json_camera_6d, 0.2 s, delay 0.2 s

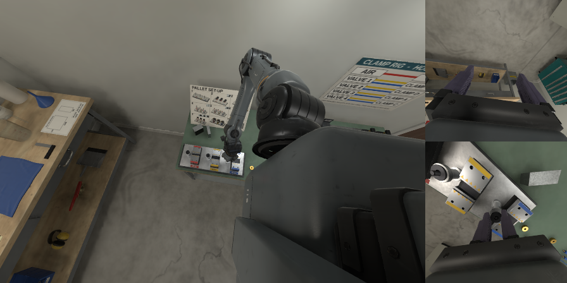R 102 99 888, 0 36 93, 76 -61 24, 24. L -247 663 486, -39 47 79, -3 85 -52, 94. Base. Head -80 69. Camera 998, 0 -36 -93
{"right": {"position": [0.102, 0.099, 0.888], "rotation": [-0.653, -0.706, 0.273, 0.757, -0.609, 0.235], "gripper": 0.024}, "left": {"position": [-0.247, 0.663, 0.486], "rotation": [0.920, 0.231, 0.317, -0.034, 0.851, -0.523], "gripper": 0.094}, "base": [0.000, 0.000, 0.000], "head": [-1.397, 1.200]}

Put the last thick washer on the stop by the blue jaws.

{"right": {"position": [0.103, 0.103, 0.898], "rotation": [-0.654, -0.706, 0.272, 0.757, -0.610, 0.235], "gripper": 0.000}, "left": {"position": [-0.247, 0.663, 0.486], "rotation": [0.920, 0.231, 0.317, -0.034, 0.851, -0.523], "gripper": 0.094}, "base": [0.000, 0.000, 0.000], "head": [-1.397, 1.200]}
